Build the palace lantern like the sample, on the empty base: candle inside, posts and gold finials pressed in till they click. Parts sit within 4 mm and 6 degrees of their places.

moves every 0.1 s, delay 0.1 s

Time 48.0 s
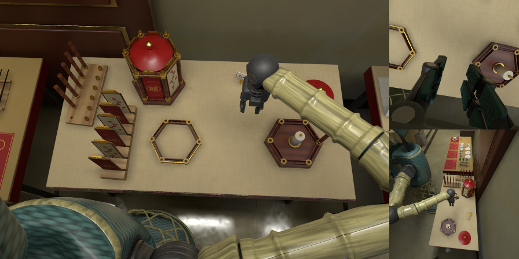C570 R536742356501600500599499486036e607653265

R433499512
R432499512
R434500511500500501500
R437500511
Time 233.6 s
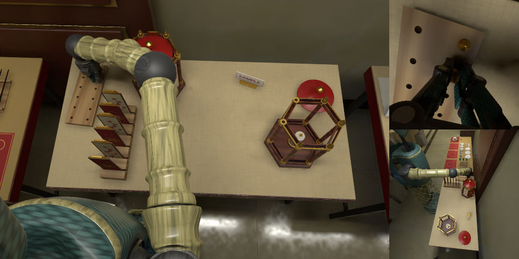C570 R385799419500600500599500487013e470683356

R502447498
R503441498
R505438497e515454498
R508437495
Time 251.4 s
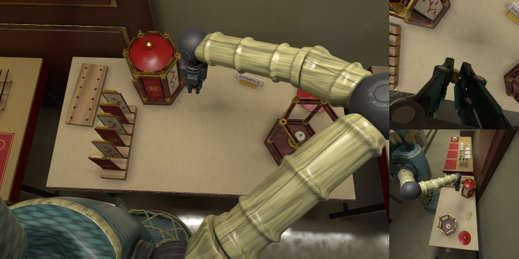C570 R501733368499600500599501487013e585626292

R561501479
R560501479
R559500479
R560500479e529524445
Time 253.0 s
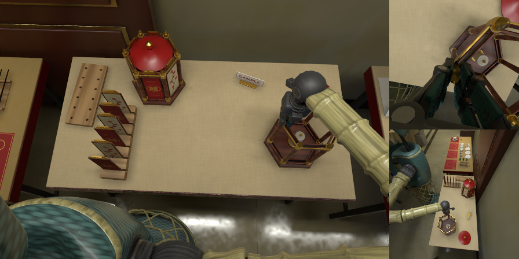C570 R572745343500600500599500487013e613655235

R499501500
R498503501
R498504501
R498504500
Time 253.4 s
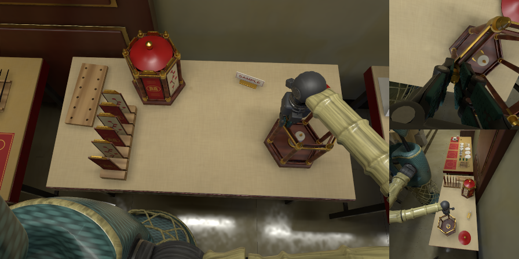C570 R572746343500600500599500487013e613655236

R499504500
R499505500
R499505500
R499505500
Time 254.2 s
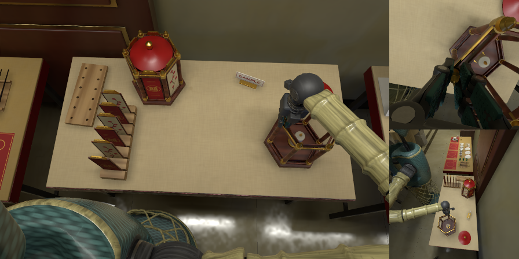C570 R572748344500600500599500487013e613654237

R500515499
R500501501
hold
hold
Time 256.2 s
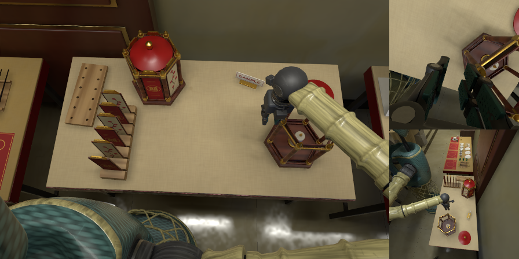C570 R551737342500600501600500508028e610644245

R438499496499483500500e487478540
R438500496499482501500
R438501495500482501500
R438500494500483501500
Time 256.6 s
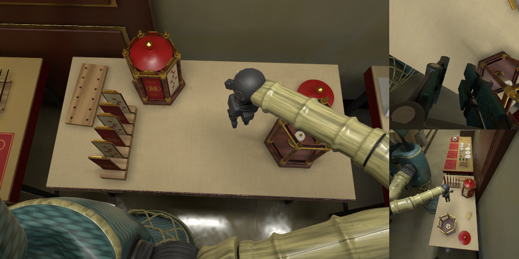C570 R521737340501600500593499536028e603634264

R437500492500483501500
R438500492500482501500
R439500491500482501500e469486548
R439500489500482501500e466488549
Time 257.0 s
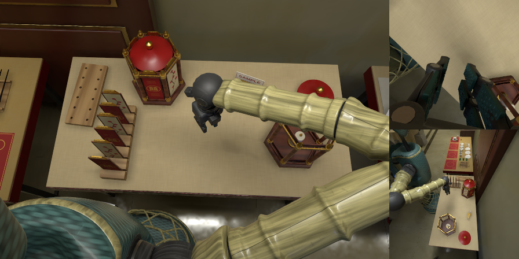C570 R498737337501600500582499557028e589626285

R439501488500483501500e462488549
R439500487500483501500e458488548
R438500486500482501500e454490548
R440500486500482501500e452491545
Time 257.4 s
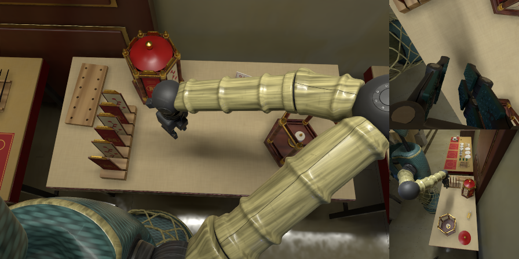C570 R470737331501600500563499578028e571620306

R440500484500482501500e448494544
R440500483499483501500e446496541
R440501482499483501500e443498539
R440501482500483501500e441499536
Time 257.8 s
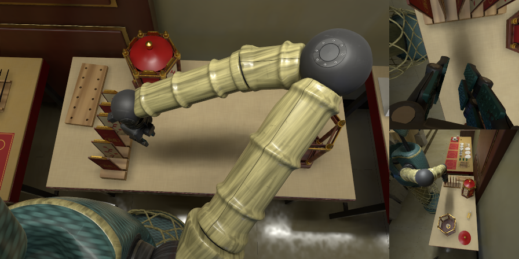C570 R444737323501600500540500591028e547617324

R440502482500482501500e439501534
R442504482500483501500e438505530
R446508484500484501500
R455511486500487501500
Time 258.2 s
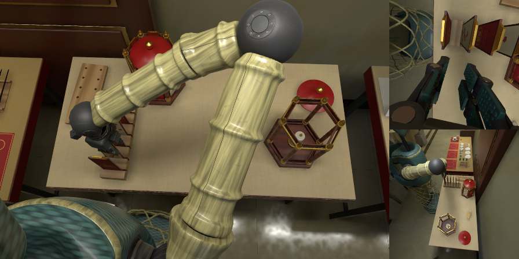C570 R423738316501600500519499598028e520618337

R470514491500491501500
R486514496
R496509499500499501500
R499503500
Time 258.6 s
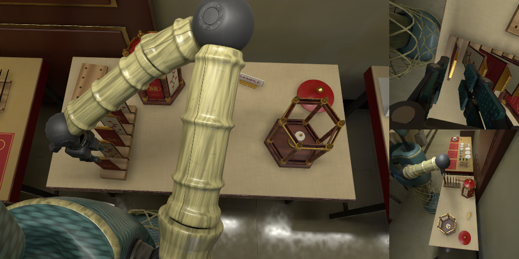C570 R412744313501600500508500600028e509622342

hold
hold
hold
R501501500
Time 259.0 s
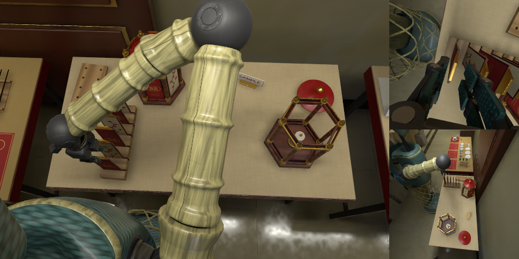C570 R412744313500600500508500600028e509622342

R502508500
R502516501500501500500
R501519501
R500517500500501500500
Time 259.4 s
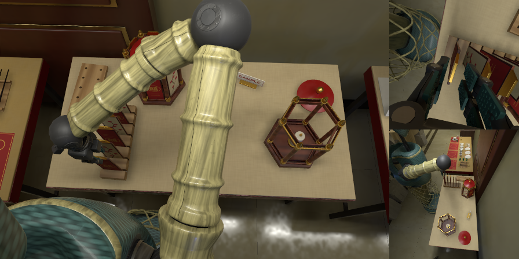C570 R413749313500600500509500600028e507625344

R500510500
R500502500500500500500
hold
hold
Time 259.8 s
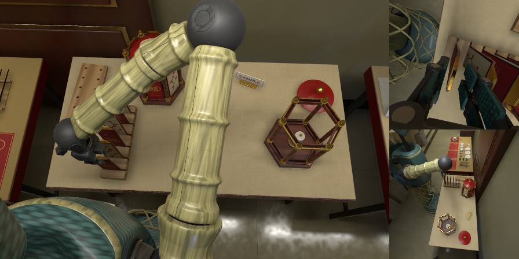C570 R413752313500600500510500600028e507627345

R500500500500500500472
hold
hold
hold
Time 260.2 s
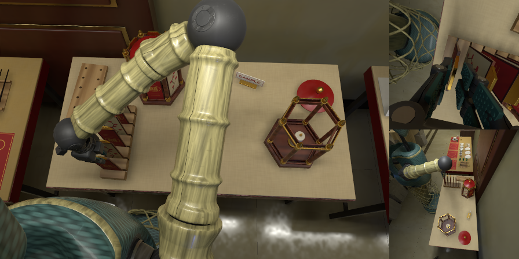C570 R413752313500600500510500600004e507627345

R499498499
R499488499
R500477500
R500468500
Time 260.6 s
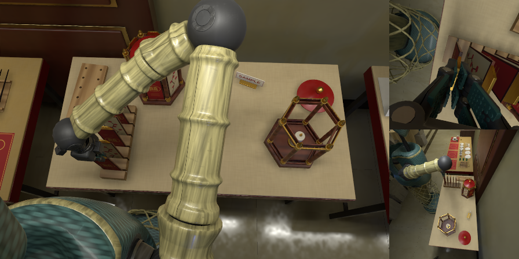C570 R412749313500600500509500600004e508623343

R501462499
R502451500
R503443501e527474478
R506439501500501500500e531475475
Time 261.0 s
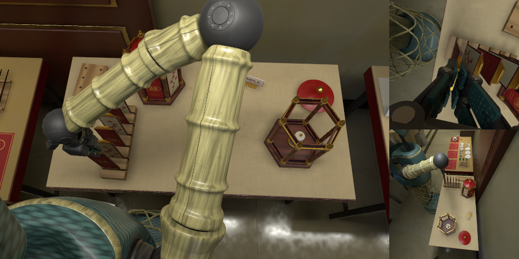C570 R413727313500600501509499600004e517612335

R511438501500502500500e533475472
R516438502499503500500
R520440503499503500500
R528444504500504499500
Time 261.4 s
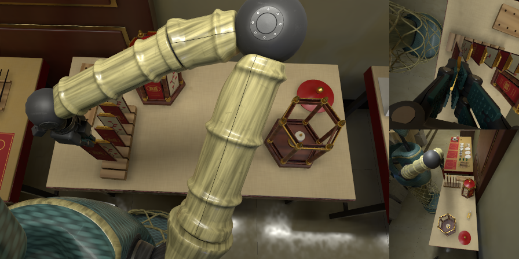C570 R419704314499600500513500599004e533602322

R537450506500505499500
R546460507500506500500
R554470508499508500500
R559482509499509499500e558515461
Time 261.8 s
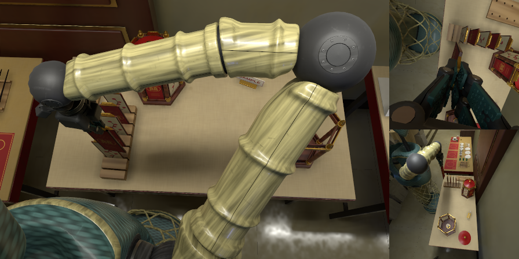C570 R439683317499600500522500598004e556601304

R562491510500509499500e557521460
R564497510500509499500e555525458
R564500509500509499500e551527456
R564501510500509499500e547530455
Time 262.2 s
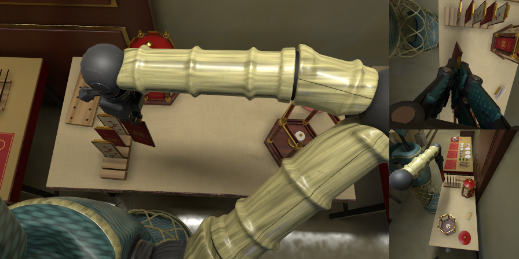C570 R466680321499600500534500594004e581611286

R563501510500509499500e542531455
R563500511500509499500e538531454
R564500511500509499500e533532455
R564501511500509498500e529532458
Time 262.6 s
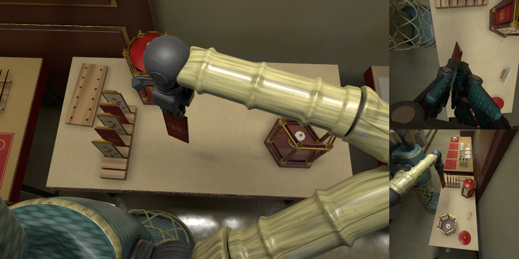C570 R490680325499600500545501589004e598626266

R564501512500509498500
R563501513500509499500
R562501512500509499500
R563501512500510498500
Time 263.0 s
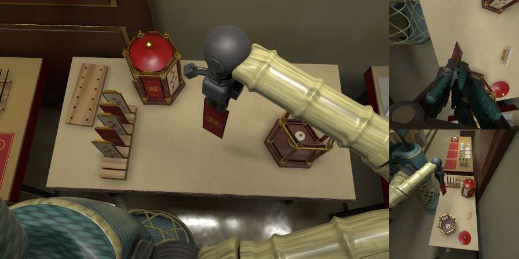C570 R520680330499600500557501582004e608639249

R563500513500510498500
R562500514500509499500
R562501514500509499500e508524480
R561502513500509499500e506520483
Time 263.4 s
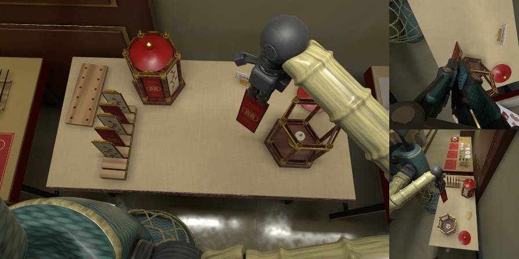C570 R543680335499600500567501574004e612649238

R558502513500508499500e504514486
R555500513500508498500
R552500513500508498500
R549500512500507499500
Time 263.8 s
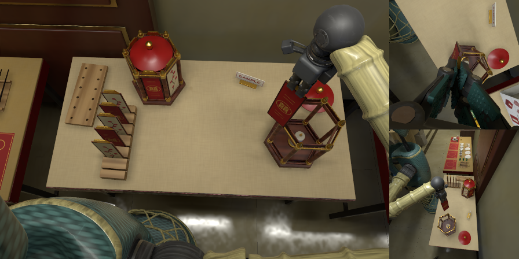C570 R568680341499600500575501566004e613653233

R547502511500507499500
R545502511500507499500
R541502510500506499500
R538502510500505498500
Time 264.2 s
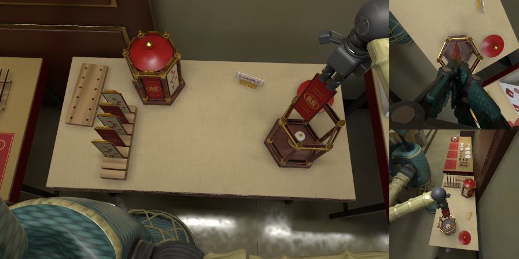C570 R588680346499600500581501558004e613654233

R536503509500505498500
R533504508500505499500
R530505507500505499500
R528505507500504499500
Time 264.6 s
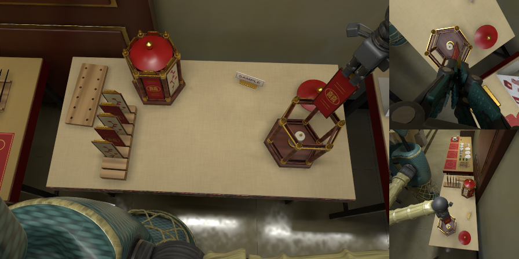C570 R605682350499600500586501551004e613654234

R524506507500504499500
R520507506500503499500
R516509504500502499500
R511511502500502499500
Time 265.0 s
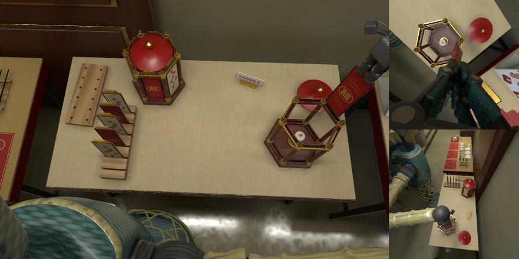C570 R614685352500600500588501547004e613654235

R505512501
R501511501
R499508500
R499504500
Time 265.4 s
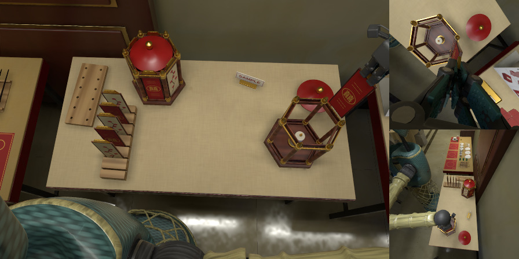C570 R616690352500600500589500547004e613656235

hold
hold
hold
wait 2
R497498499
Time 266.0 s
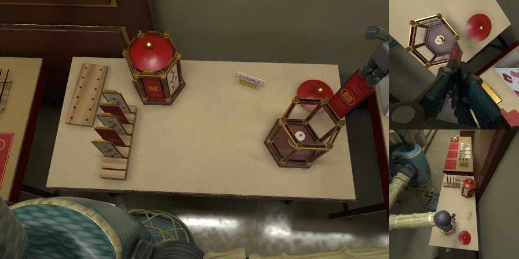C570 R616690353500600500589500547004e613656235

hold
hold
hold
R499500500
R499502500
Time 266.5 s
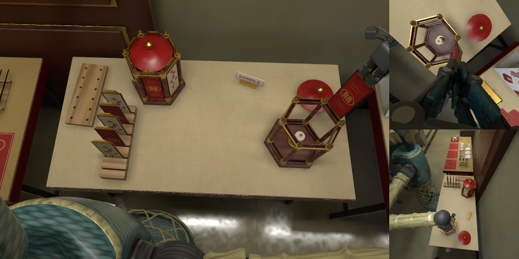C570 R616690352500600500589500547004e613656235

R499504499501501501500
R499504499
R499504499
R498504499
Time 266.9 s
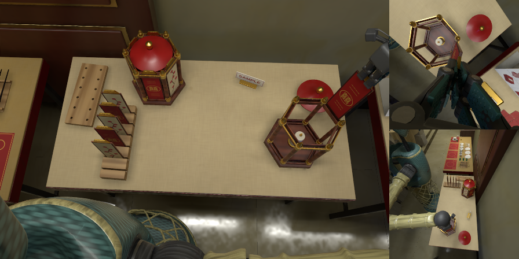C570 R616692352499600500589500546004e614657234

R498504500
R498503500
R498503500
R499504500
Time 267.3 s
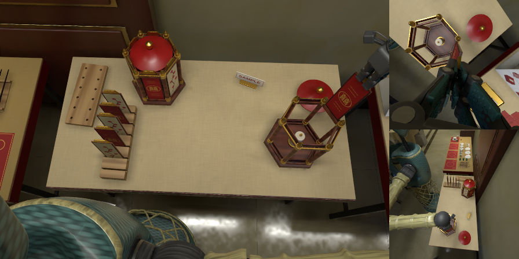C570 R615695352499600500589500546004e614657233

R499503500
hold
hold
hold
R499512500
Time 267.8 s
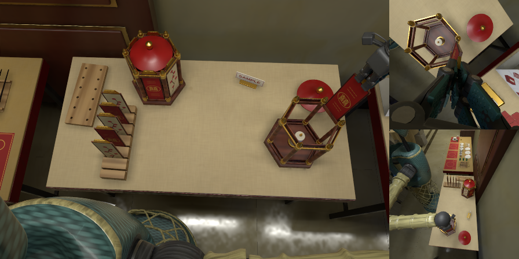C570 R615695352499600500589500546004e614658233

R499526500
R499540500e502514496
R499548500
R499554500
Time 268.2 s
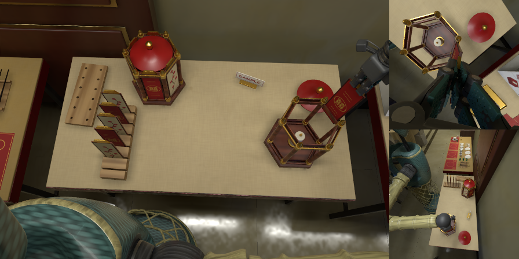C570 R615711352499600500589500546004e615662232

R499554500
R498555500
R498552500
R498544500
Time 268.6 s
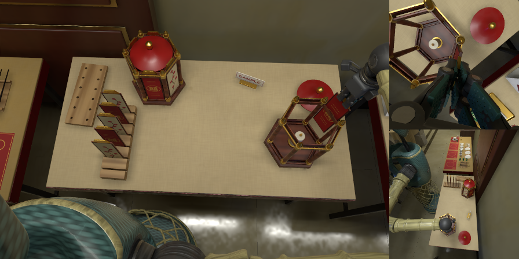C570 R616732352499600500589501546004e615666232

R498535500
R498523500
R498514500
R498510500
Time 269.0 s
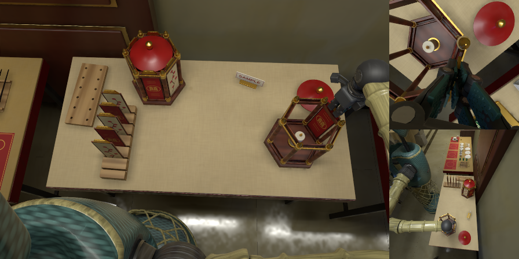C570 R616747352499600500589501546004e615667234

R498509500
R498505500
R498501500
hold
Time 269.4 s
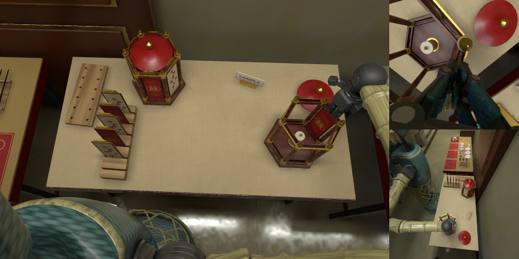C570 R615749352500600500589500546004e615668234

hold
R499500500
hold
hold
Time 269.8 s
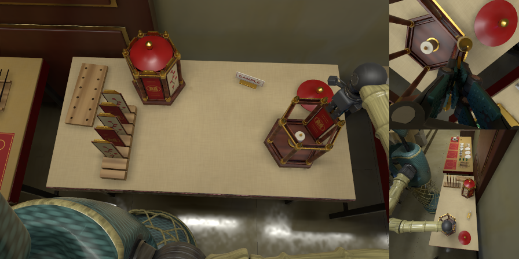C570 R615749352500600500589500546004e615668234

hold
hold
hold
hold
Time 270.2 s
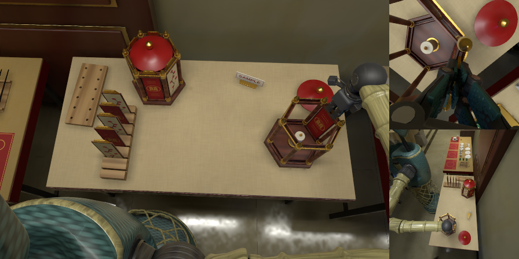C570 R615749352500600500589500546004e615668234

hold
R499500500500500500522
hold
hold
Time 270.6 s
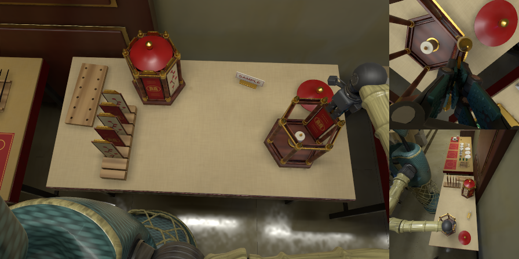C570 R615749352500600500589500546015e615668234

R500500500
R500497500
R499487500
R496476499
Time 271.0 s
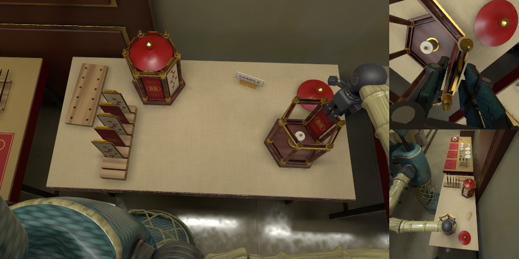C570 R616748352499600500589500546028e615668234

R487467497500498500500
R476466495500497500500
R458478492500495500500
R444492490500492500500
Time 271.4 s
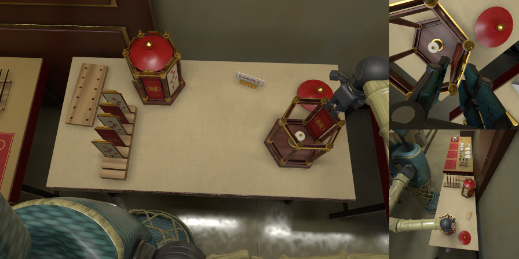C570 R609736350499600501587500548028e615666230

R437499488500491500500
R436500488500491500500
R436500489499491500500
R436501489499491501500
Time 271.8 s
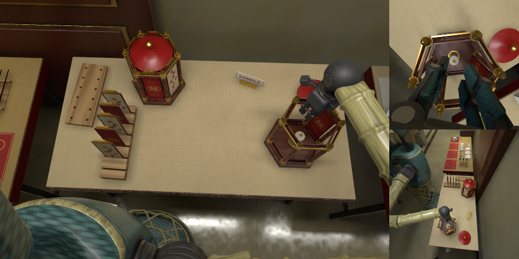C570 R580735345500600501579499561028e615666230

R437501490499491501500
R438501490500491501500e498494517
R439501491500491501500e498494522
R439502491499491501500
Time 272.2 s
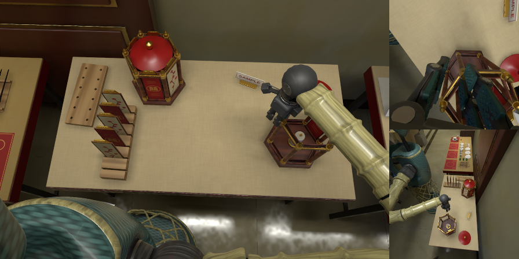C570 R553735340500600501570499571028e614663238

R438501493499491501500
R435500493500491501500
R435500493500491501500
R437500493500492501500
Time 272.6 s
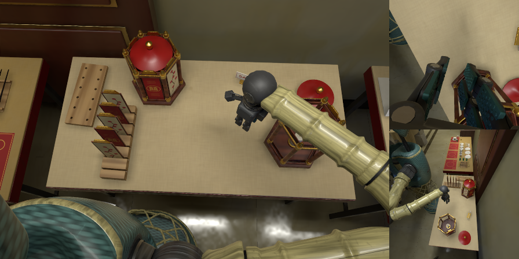C570 R530735337500600501562499579028e611655254

R437501493500491501500
R436501494500491501500e478483555
R435500494499491501500e474485558
R435500494499491501500e469485560
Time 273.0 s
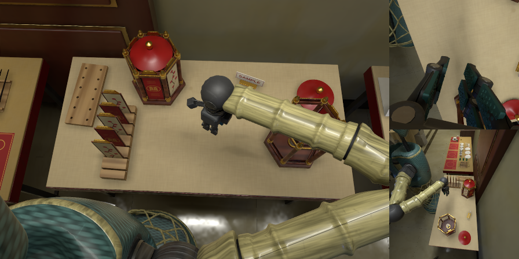C570 R500735334500600501550499587028e601647277

R436500493500491501500e464484560
R437501494500491501500e459487560
R436501494500491501500e456488559
R435500494500491501500e450489558
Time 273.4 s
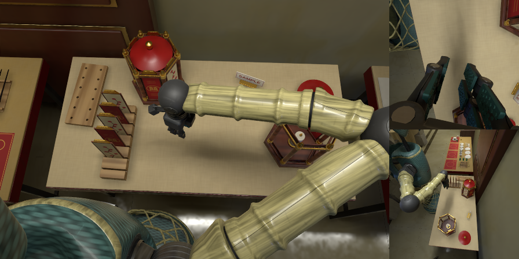C570 R477735332500600501539499592028e584640303

R436500494500491501500e445492555
R435501494500491501500e443492552
R436501495499491501500e440495548
R437500495499492501500e439496543
